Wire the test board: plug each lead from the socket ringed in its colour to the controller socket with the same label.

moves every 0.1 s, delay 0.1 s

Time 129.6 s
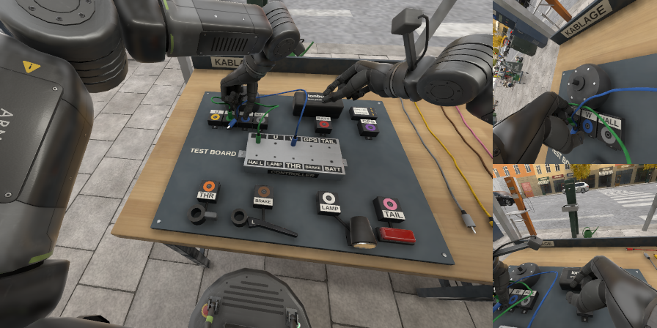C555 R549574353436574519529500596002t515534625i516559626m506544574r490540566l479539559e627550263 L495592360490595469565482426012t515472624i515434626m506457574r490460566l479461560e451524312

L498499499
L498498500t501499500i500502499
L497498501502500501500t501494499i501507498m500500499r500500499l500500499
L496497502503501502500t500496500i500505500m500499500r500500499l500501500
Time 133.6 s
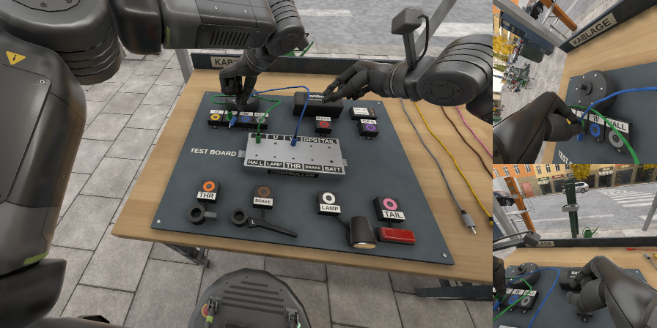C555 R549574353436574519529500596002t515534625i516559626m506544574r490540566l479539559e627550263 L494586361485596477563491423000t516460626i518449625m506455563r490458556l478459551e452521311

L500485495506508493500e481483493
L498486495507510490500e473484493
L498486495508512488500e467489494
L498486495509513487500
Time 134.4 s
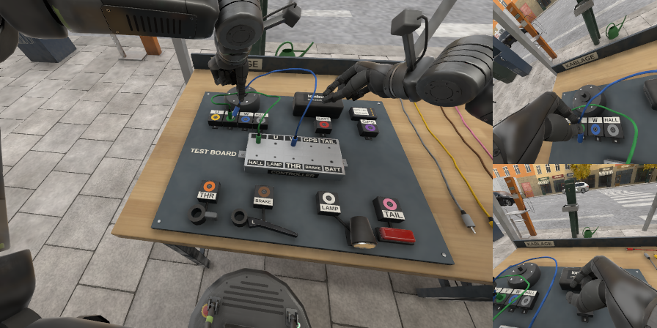C555 R549574353436574519529500596002t515534625i516559626m506544574r490540566l479539559e627550263 L495576359511599497535494406000t516460626i518449625m506455563r490457556l478458551e428512305

L497488496506513484500
L497488496505513484500
L496489497504512484500
L497489498503513484500
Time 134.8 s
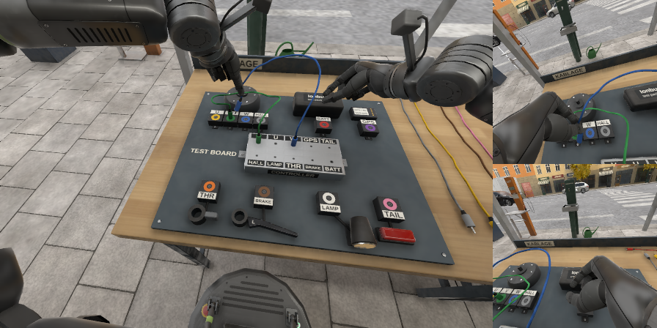C555 R549574353436574519529500596002t515534625i516559626m506544574r490540566l479539559e627550263 L495571358532595502516496401000t516460626i518449625m506455563r490457556l478458551e412516301

L497489498502513484500e471517490
L498489497501513484500
L498489497501512484500
L498489498500512484500
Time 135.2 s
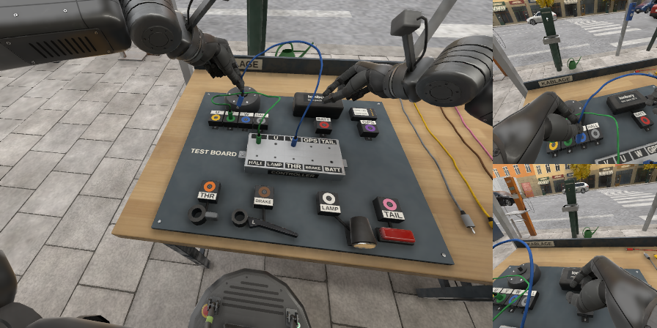C555 R549574353436574519529500596002t515534625i516559626m506544574r490540566l479539559e627550263 L495566357552585496497498400000t517460626i518449625m506455563r490457556l478458551e400524297

L498490499499512484500
L499491499499511485500
L499492499499509488500
L499492499499507490500
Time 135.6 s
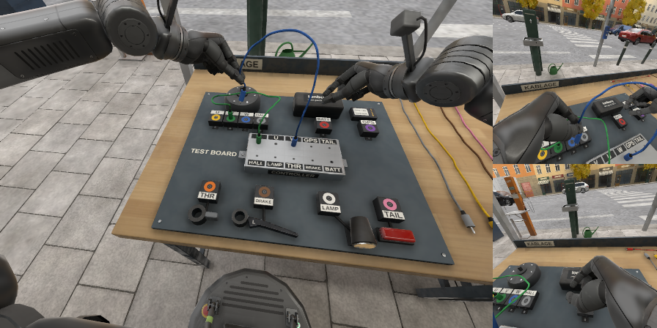C555 R549574353436574519529500596002t515534625i516559626m506544574r490540566l479539559e627550263 L495562356568572486480500402000t517460626i518449625m506455563r490457556l478458551e393532295

L499495499499504494500
hold
hold
hold
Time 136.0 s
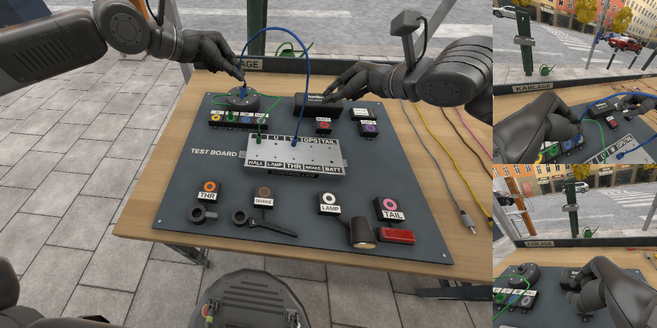C555 R549574353436574519529500596002t515534625i516559626m506544574r490540566l479539559e627550263 L495561356572567482476500403000t517460626i518449625m506455563r490457556l478458551e391537294

L500499499
hold
L501499498
hold
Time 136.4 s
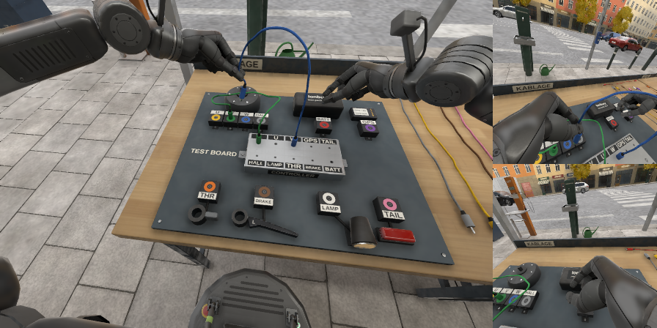C555 R549574353436574519529500596002t515534625i516559626m506544574r490540566l479539559e627550263 L495561356572567482476500403000t517460626i518449625m506455563r490457556l478458551e391537294

hold
L500499499
hold
hold
R487492502499494501500t500496500i499505500
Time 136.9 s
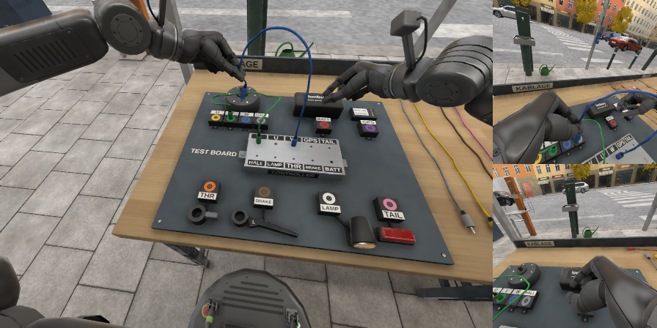C555 R549574353436574519529500596002t515534625i516559626m506544574r490540566l479539559e627550263 L496561356572567482476500403000t517460626i518449625m506455563r490457556l478458551e391536294

R474485506497487501500t500493500i499507500 L500499499
R461480511496481501500
R454478513495479501500
R449476512495477501500i500502500
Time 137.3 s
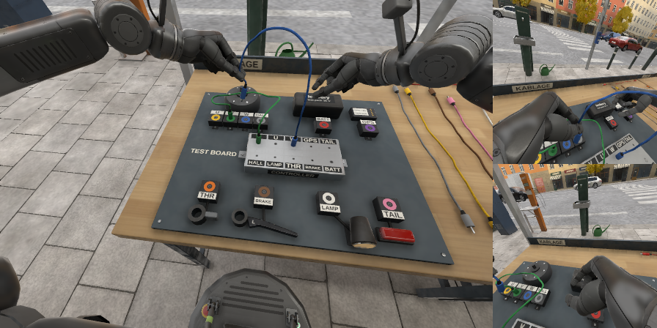C555 R540570355433574506514504599010t515529625i515564626m506544574r490540566l479539559e622548271 L496561356572567482476500403000t517460626i518449625m506455563r490457556l478458551e391536295

R449478510495478501500e459492540
R454486505497483501500e463493532
R458493501498487500500
R466502496499492500500
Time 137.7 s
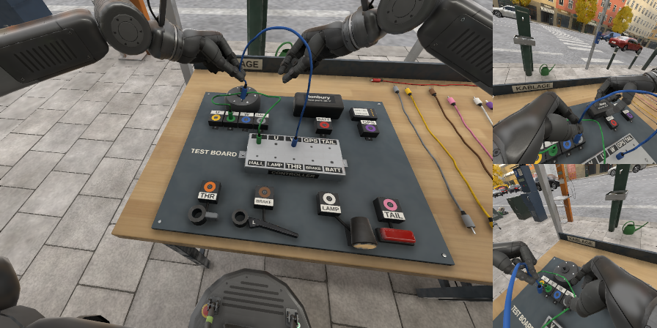C555 R520562359434573481484511598012t515527625i515566626m506544574r490540566l479539559e607545286 L496561356572567482476500403000t517460626i518449625m506455563r490457556l478458551e391536294

R472508493
R479511492
R483509492500500500500
R491505495
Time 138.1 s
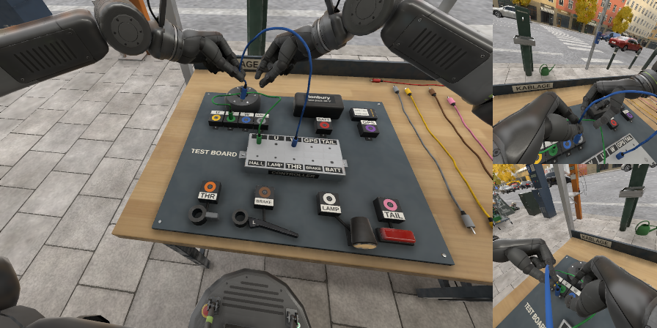C555 R507565357436573476477512597013t515527625i515566626m506544574r490540566l479539559e600546291 L496561356572567482476500403000t517460626i518449625m506455563r490457556l478458551e391536294

R497501497
hold
hold
hold
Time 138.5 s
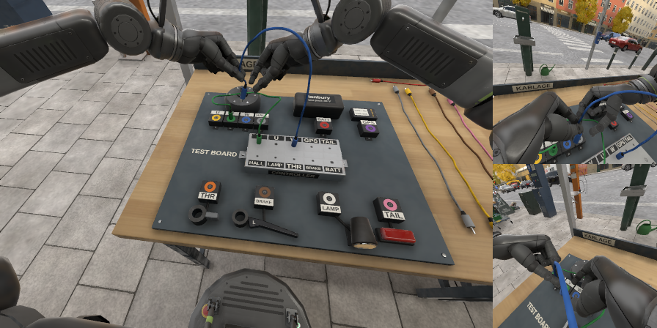C555 R505566355436573475477512596013t515527625i515566626m506544574r490540566l479539559e599547292 L496561356572567482476500403000t517460626i518449625m506455563r490457556l478458551e391537294

hold
hold
hold
R502499499
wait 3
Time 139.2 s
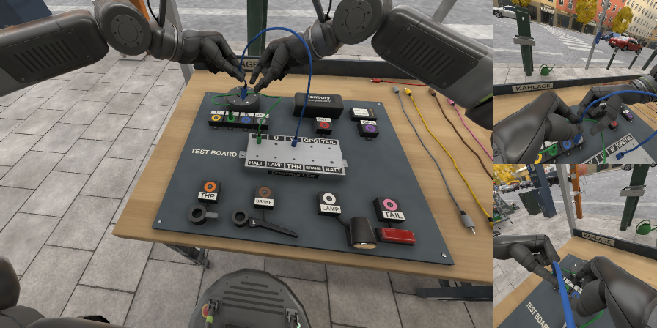C555 R505566356436573475477512596013t515527625i515566626m506544574r490540566l479539559e599547292 L496561356572567482476500403000t517460626i518449625m506455563r490457556l478458551e391537294

R497500498
R493501496
R490503495
R489503495
R490504496
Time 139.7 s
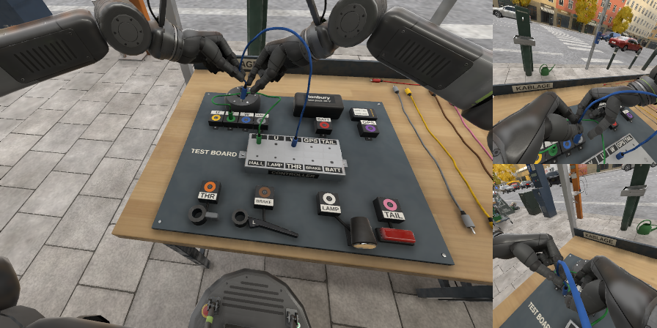C555 R503567355436573475477512596013t515527625i515566626m506544574r490540566l479539559e599547292 L496561356572567482476500403000t517460626i518449625m506455563r490457556l478458551e391537294

R492503496
R495501497
hold
hold
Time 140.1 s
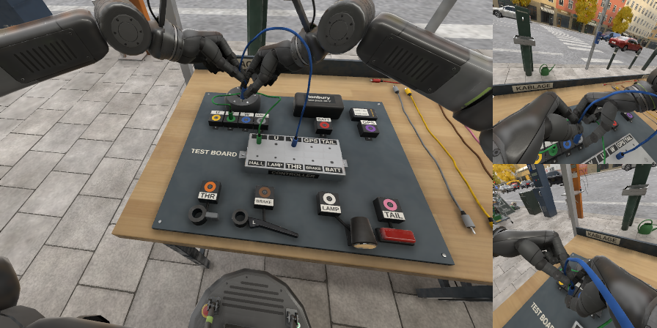C555 R499569354436573475477512596013t515527625i515566626m506544574r490540566l479539559e597547293 L496561356572567482476500403000t517460626i518449625m506455563r490457556l478458551e391536294

R501499499t500504500i500497500
Rt500506500i500495500e500496500
Rt500506500i500495500
Rt500505500i500494500
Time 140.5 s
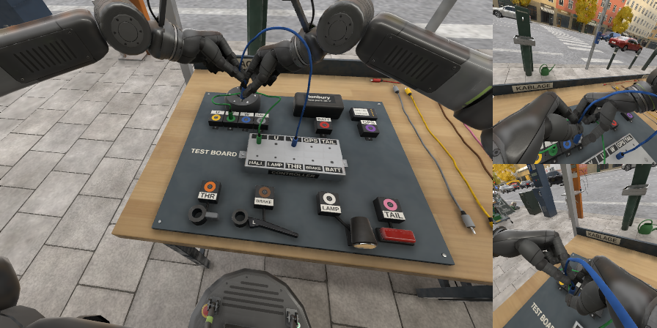C555 R499569354436573475477512596007t515531625i516563626m506543574r490540566l479539559e597546293 L496561356572567482476500403000t517460626i518449625m506455563r490457556l478458551e391536294

Rt500505500i501494500
Rt500505500i501494500
Rt500503499i501496499
Rt500507497i501492497m500500498r500500499l500500499
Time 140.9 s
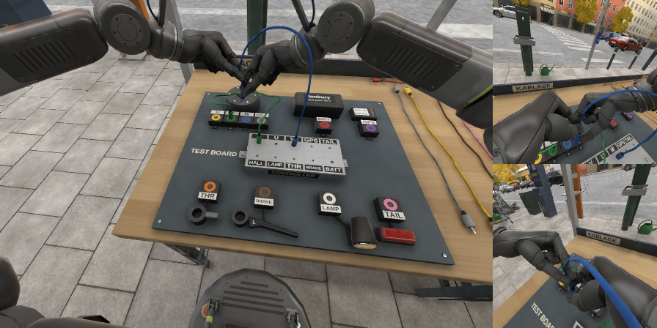C555 R499569353436573475477512596002t515535625i516559627m506543574r490540566l479539559e597546293 L496561356572567482476500403000t517460626i518449625m506455563r490457556l478458551e391536294

Rt501511495i502489495m500500497r500500497l500500497
Rt501512496i502489496m500500497l501500497
Rt501512496i501489496m500500497r500500497
Rm500500497r500500497l501501497
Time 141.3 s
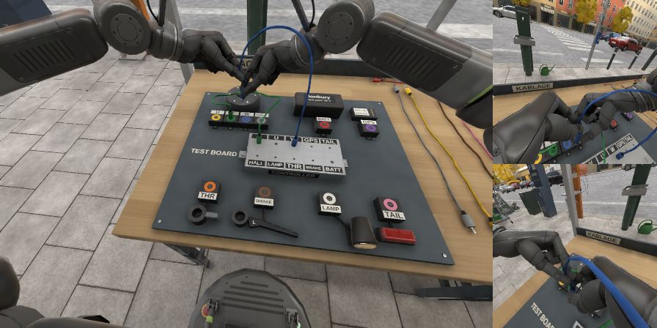C555 R499569353436573475477512596000t515535624i517558625m506544571r490540563l479539557e597546293 L496561356572567482476500403000t517460626i518449625m506455563r490457556l478458551e391536294

Ri501488496m500500497
Rm500500497r500500497
Rm500500497r500500497l500500498
hold
Rt502513496i502487495m500500497r500501498l500501498 Lt500485495i501512495m500500501r500501501l500500501
Rm500500497r500501498 Lt499494497i499503498m500501505r500502503l501502502
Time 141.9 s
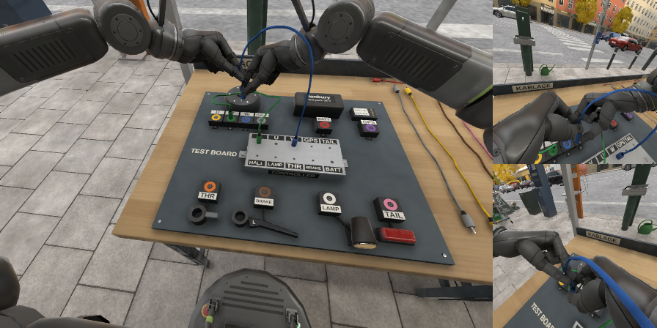C555 R499569353436573475477512596000t515535624i516558625m506544566r490540559l479540553e597546293 L496561356572567482476500403000t517460626i518449625m506455563r490457556l478458551e391536294

Rl500501499 Lt498505499i497492500m500501509r500501505l501502505
Rm500501498r499501499l500501499 Lt499510499i497489500m500499508r500502506l501502507
Lt500511499i498489500m500500503r500501504l500501506
Li499493500m500500502r500500502
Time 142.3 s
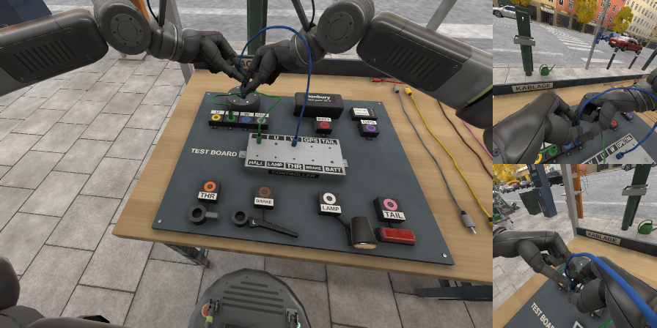C555 R499569353436573475477512596001t516536624i516558625m507544563r490541557l479541551e597546293 L496561356572567482476500403000t515463625i516443625m506456571r490459561l479461555e391536294

Rr500502499 Lt500502500i500497500r500500502
Lm500500502r500500502l500500501
Li500501500r500500502
Lm500501501r500500502
L498498500m500501501
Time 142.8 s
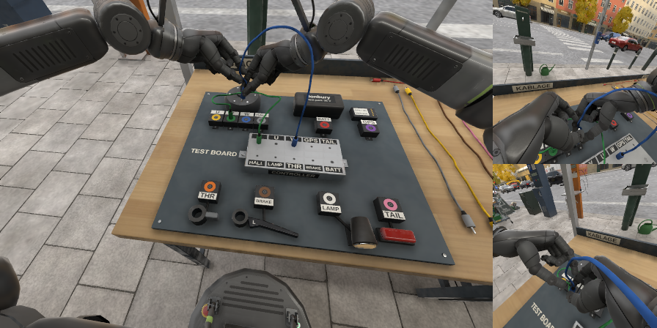C555 R499569353436573475477512596001t516536624i516558625m507545563r490543556l478542551e597546293 L496561356572567482476500403008t515469624i516437625m506456573r490459564l478461559e391536294

L492495501r500501501
L484494503500501500500
L478494504
R500501500502501497500 L473498505501502501500e490504491
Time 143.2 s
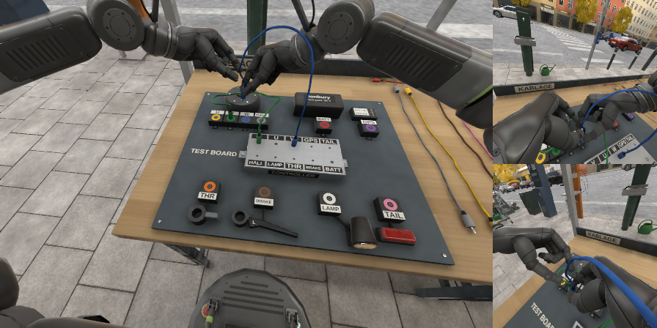C555 R499569353436573475477512596001t516536624i516558625m507545563r490543556l478542551e597546293 L492560357572567482475500403007t515469624i515438625m506457574r490460566l478461559e390537293

R500504503505502493500 L468504506501502502500
R499507506507503489500 L464511508501503503500
R499511507509504487500 L460518509501505504500
R499515507510504487500 L459521509501506504500
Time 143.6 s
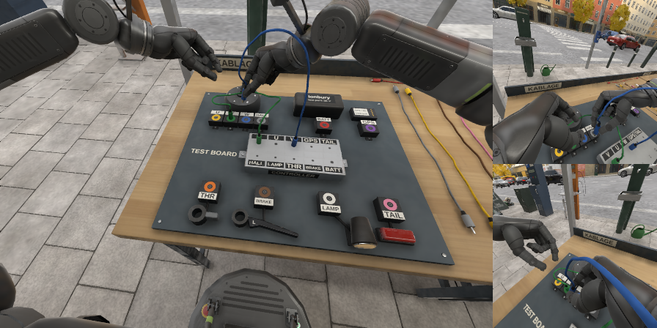C555 R499571355442579481480509598001t516536624i516558625m507545563r490543556l478542551e596543294 L479562360570569480472500404007t515469624i515438625m506457574r490460566l478461559e385541289

R500517506509504488500 L460522508501505504500
R500519504507503491500 L464520507502505504500
R500519503504501494500 L470517505502504504500
R501519501502500497500 L480511503501503502500
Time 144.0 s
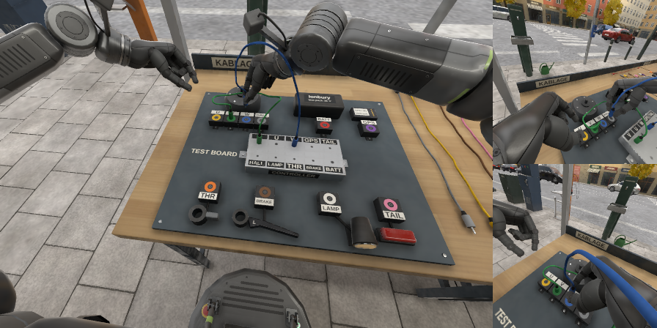C555 R499579359455589494486499599001t516536624i516558625m507545563r490543556l478542551e592541295 L462571363564573476465500406007t515469624i515438625m506457574r490460566l478461559e382547286

R501516500 L491505501
R501511498
L501498499
hold
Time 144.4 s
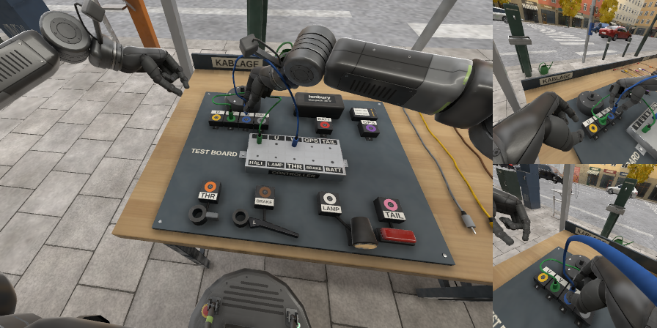C555 R499586359458591496486498599001t516536624i516558625m507545563r490543556l478542551e592544296 L457574364563574475463500407007t515469624i515438625m506457574r490460566l478461559e381549285

hold
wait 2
R501499499 L502498499
hold
hold
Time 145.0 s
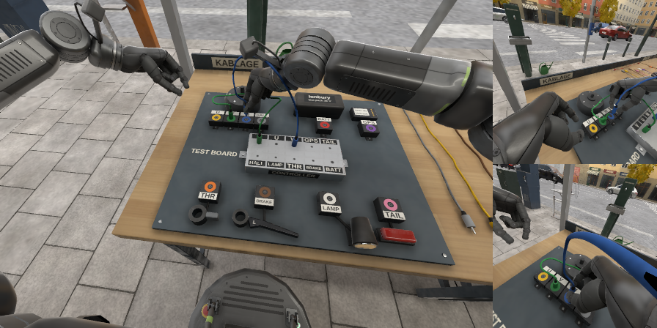C555 R499586359458591496486498599001t516536624i516558625m507545563r490543556l478542551e592544296 L457574364563574475463500407007t515469624i515438625m506457574r490460566l478461559e381549285

hold
R500503499
R500506500
R500507500
R500506499e499500501
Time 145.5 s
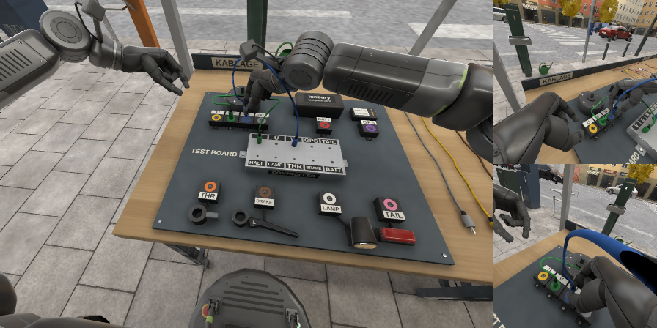C555 R499588359458591496486498599001t516536624i516558625m507545563r490543556l478542551e592545296 L457574364562574475463500407007t515469624i515438625m506457574r490460566l478461559e381549285

R500505499 Le500496500
R501505499
hold
R501503498
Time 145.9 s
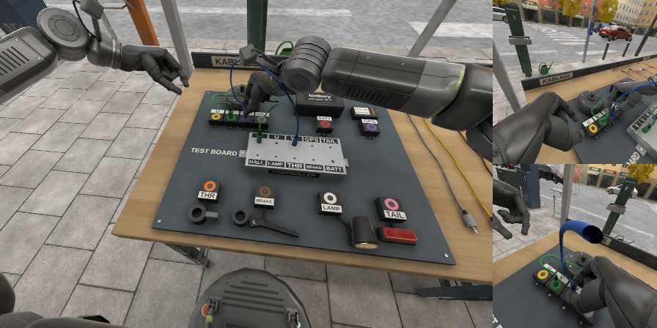C555 R499589359458590496486498599001t516536624i516558625m507545563r490543556l478542551e591544296 L457573364563574475463500407007t515469624i515438625m506457574r490460566l478461559e381547285

hold
R501502499
hold
hold
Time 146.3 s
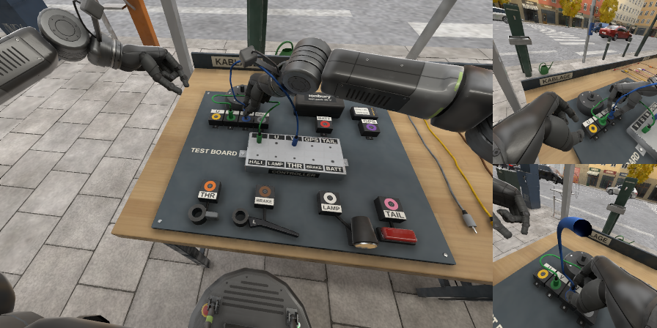C555 R499590359458590496486498599001t516536624i516558625m507545563r490543556l478542551e592545296 L457574364562574475463500407007t515469624i515438625m506457574r490460566l478461559e381547285

hold
hold
R501503497502501500500t501519494i503482493
R502504496503502499500t501521492i504479491
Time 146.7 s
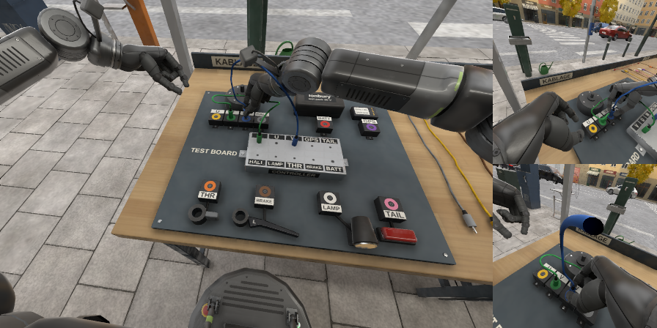C555 R499590360457590496486497599001t516536624i516558625m507545563r490543556l478542551e592545296 L457574364562574475463500407007t515469624i515438625m506457574r490460566l478461559e381547285

R502506496
R502507498
R502509498
R502509498
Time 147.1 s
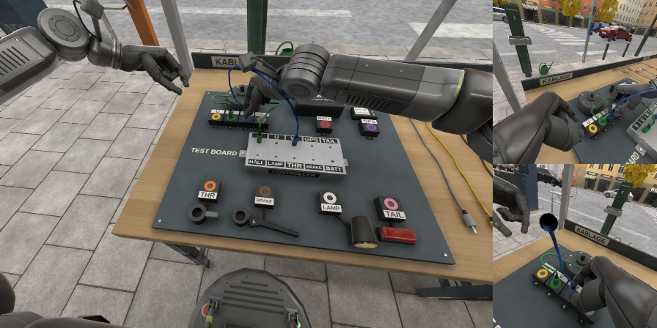C555 R499590359458591500487495599000t516536624i516558625m507545563r490543556l478542551e592545296 L457574364562574475463500407007t515469624i515438625m506457574r490460566l478461559e381547285

hold
hold
hold
hold
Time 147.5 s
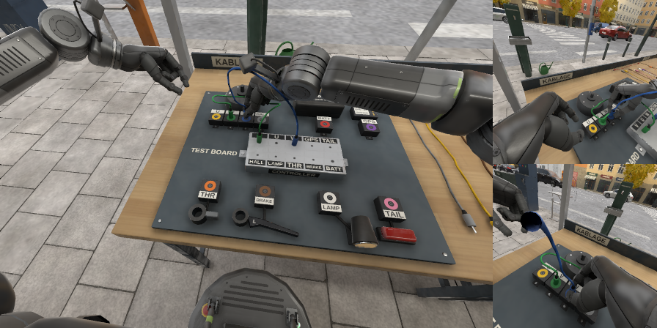C555 R499591359458591500487494599000t516537624i516558625m507545563r490543556l478542551e592546296 L457574364562574475463500407007t515469624i515438625m506457574r490460566l478461559e381547285

Rt503529487i506470485
R503508498t503533484i506467482
Rt504533483i507466481
R503510498
R503511498
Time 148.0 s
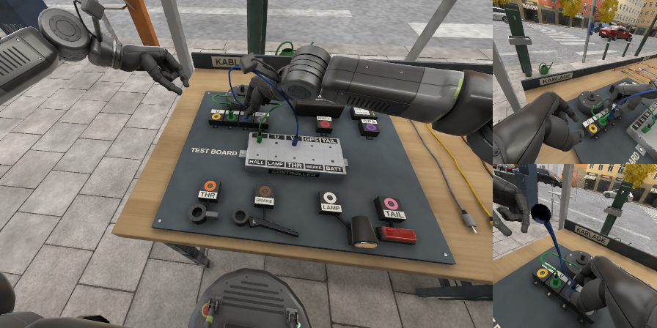C555 R499591359458591500487494599000t516537624i516558625m507545563r490543556l478542551e593546296 L457574364562574475463500407007t515469624i515438625m506457574r490460566l478461559e381547285

R503512498
R502512497
R502513497 L501499500
R502513498
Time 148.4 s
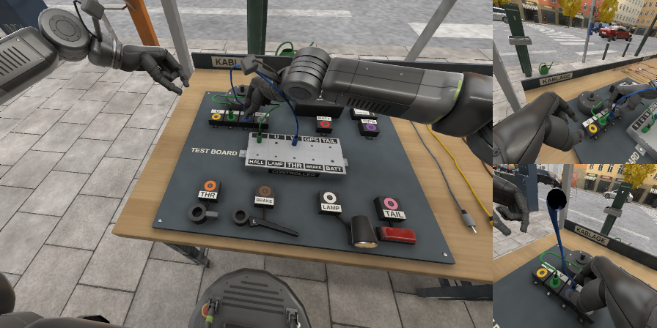C555 R499591359457590500487494599000t517538623i516558625m507545563r490543556l478542551e593546296 L457574364562574475463500407007t515469624i515438625m506457574r490460566l478461559e381547285

hold
hold
hold
hold
Rt501529486i506468484m500500501r500500501
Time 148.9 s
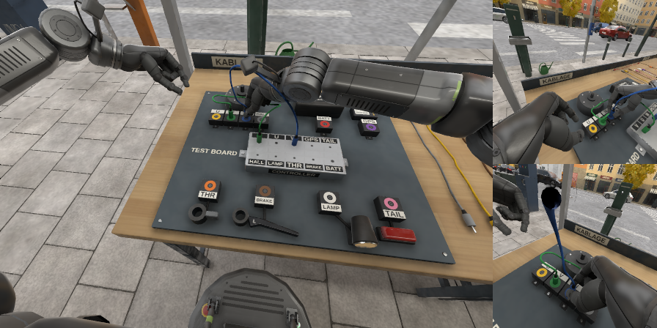C555 R499591359457590500487494599000t518538623i516558625m507545563r490543556l478542551e593546296 L457574365562574475463500407007t515469624i515438625m506457574r490460566l478461559e381547286

Rt499516493i503482492m500500502r500498503l501498502
Rt498499500i500498499m500500506r500499505l501498505
Rt497493501i499504500m500499506r500498505l501498508
Rt497492501i499504500r500499504l500499506
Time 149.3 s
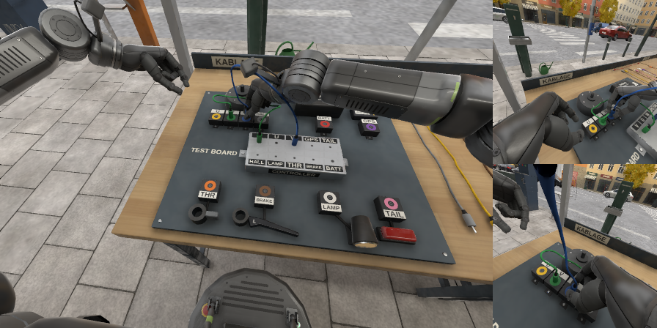C555 R500593359458591499487495599001t518537623i516560625m507545567r490541560l479540554e593547296 L457574364562574475463500407007t515469624i515438625m506457574r490460566l478461559e382547285

Rt497493501i499504500m500500503r500500502
Rt497493501i500502500r500500502
Rt497493501i500501500m500500502r500500502l500500501
R501497498500500497500i500501500m499500502r500500502
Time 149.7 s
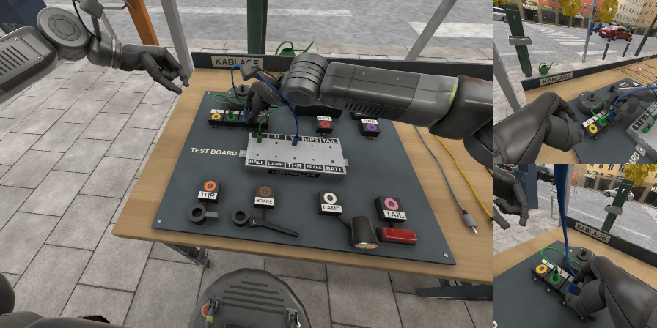C555 R500594358458591499487495599009t515530624i515564625m507544571r490541563l479539559e593547295 L457573364562574475463500407007t515469624i515438625m506457574r490460566l478461559e381547285

R499490499499499493500t500499500r500500502
R498482501499499488500t501501500m500500502
R497478501499499485500
R498482500499499487500
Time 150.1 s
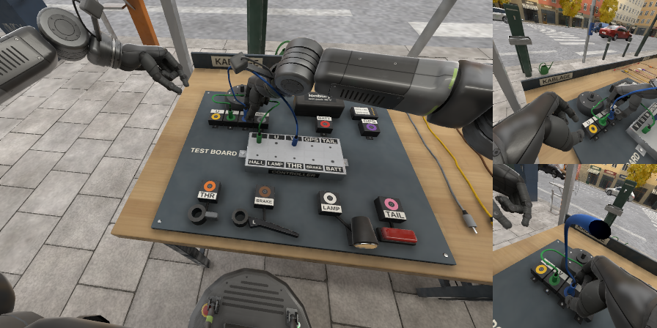C555 R499590359469595498486498599012t514528624i515565625m506544573r490541566l478539560e589543296 L457573364562574475463500407007t515469624i515438625m506457574r490460566l478461559e381547285

R499491499m500499501
hold
L502499499500500501500
R501499499
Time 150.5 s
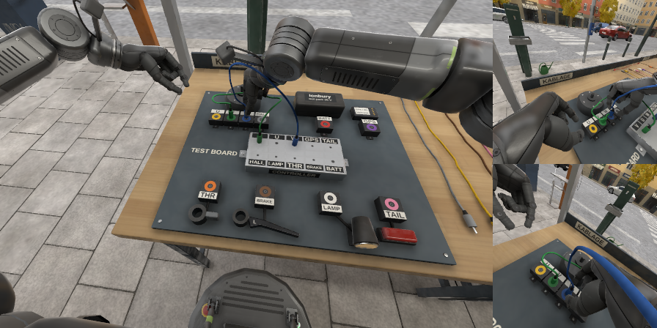C555 R499587359478597497485500599011t515528624i515565625m506543574r490541566l478539560e584537298 L457573364562574475463500407007t515469624i515438625m506457574r490460566l478461559e381547285

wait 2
R501499500
R501499502
hold
R500499501t500503500i500497500
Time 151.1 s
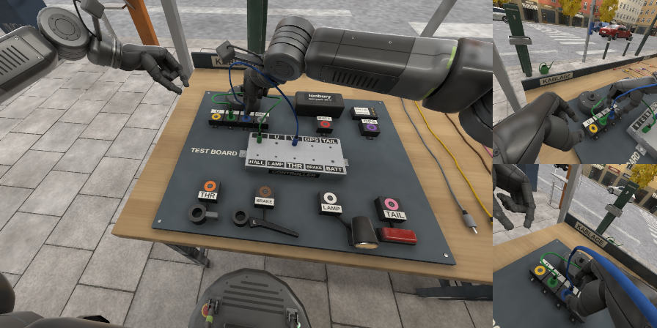C555 R499587359478597497485500599011t515528624i515565625m506543574r490541566l478539560e584538298 L457573364562574475463500407007t515469624i515438625m506457574r490460566l478461559e381547285

Rt500505500i500495500
R501498499t500505500i500495500
Rt500505500i501494500
R501499499t500505500i501495500e498497500
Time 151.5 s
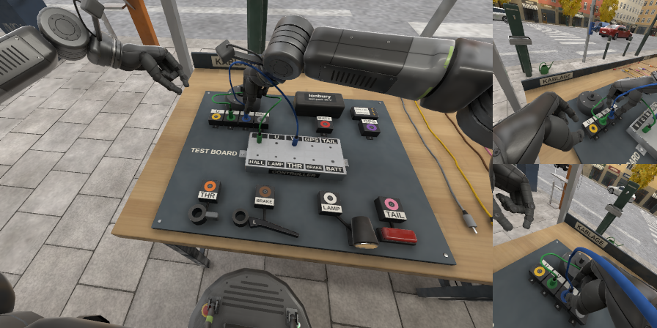C555 R499587360478597497485500599005t515532625i515561626m506543574r490541566l478539560e584538298 L457573364562574475463500407007t515469624i515438625m506457574r490460566l478461559e381547285

R501500499501500500500t500505500i501494500
R501500498t500505500i500494500
R501500496504501500500t500503500i500496500
R501501494505501500500t501514495i502485494m500500499r500500499l500500499
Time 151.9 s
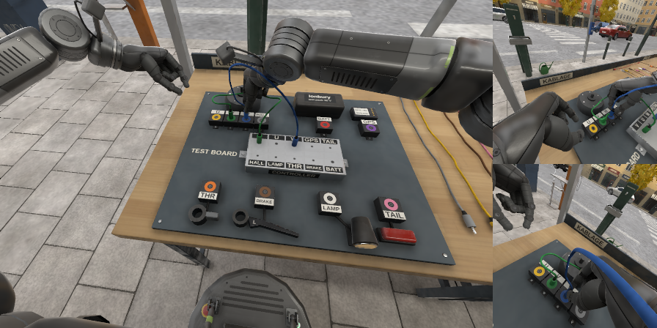C555 R499587360478597498485499599000t515537625i516556626m506543574r490541566l478539560e584537298 L457574364562574475463500407007t515469624i515438625m506457574r490460566l478461559e381547285

R502504494504501500500t503528488i506471486m500500497r500500497l501500497
R503507496t505537481i508462479
R503511497i508463479m500500497r500500497l501501497
R503515497m500500497r500500497l501501497
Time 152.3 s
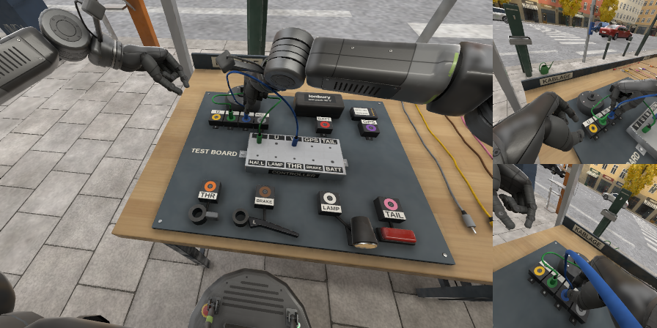C555 R499587359477597503486493599000t515539624i516554626m506543572r490541563l479539557e586537297 L457574364562574475463500407007t515469624i515438625m506457574r490460566l478461559e381547285

R503519496499500500500m500500497
R503522497m500500497r500500497l500500498
R503519497m500500497l500500498
Rm500500497r500501497l500500498
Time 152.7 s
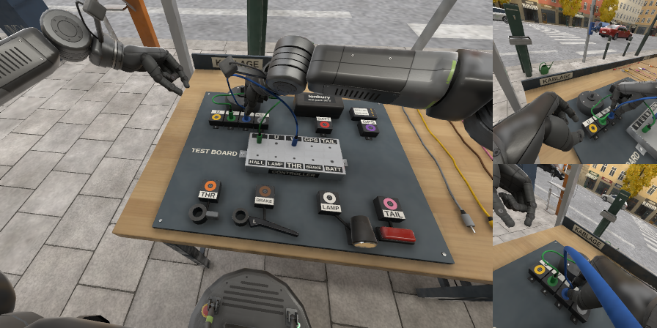C555 R500589359476597505487492599000t515539624i516554626m506543568r490541560l479540554e587539298 L457574365562574475463500407007t515469624i515438625m506457574r490460566l478461559e382547286

hold
Rm500500497l500501498
Rm500501498r499501498
R502515497497500498500
R501510500495499498500
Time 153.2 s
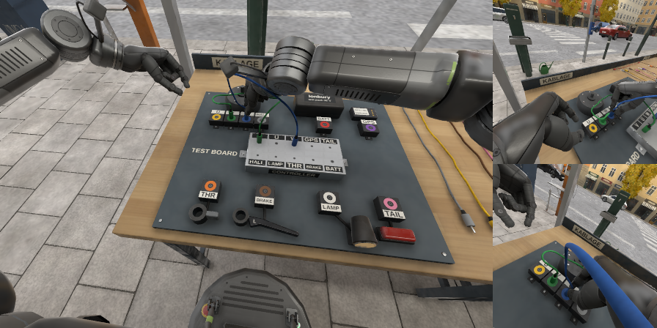C555 R500589359476597505487491599000t515540624i516554626m506544564r490542557l479541551e587539298 L457574365562574475463500407007t515469624i515438625m506457574r490460566l478461559e382547286

R500504502494499498500
R499498503494499498500
R499496502496499499500t504532484i507467482r500501500l500501500e492494502
R500496501t502516493i503484492m500500504r500500503l500500503
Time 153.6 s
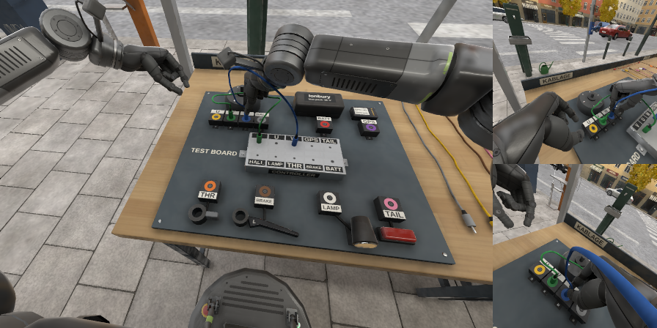C555 R499588360478597498485499599000t515539625i516554626m506544564r490542556l478541551e585538298 L457574365562574475463500407007t515469624i515438625m506457574r490460566l478461559e382547285

R500496500500500500500t501497498i500504498m500501507r500498508l501498507
Rt500490500i499511500m500501508r500498508l500499505
Rt500490500i498513500m500499507r500499503l500499503
Rt500491501r500500502l500500502
